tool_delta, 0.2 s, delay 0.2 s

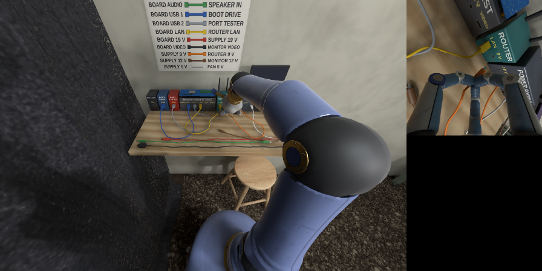R 124 385 577, 1 80 59, 87 -30 40, 1, tips 0 -8 132, 6 4 129, -8 7 133. Base. Head 0 44. Camera 440, 0 69 72, 100 0 0

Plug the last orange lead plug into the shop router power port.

R513504526498501502499t500508495i495497497m510492492 B500500500
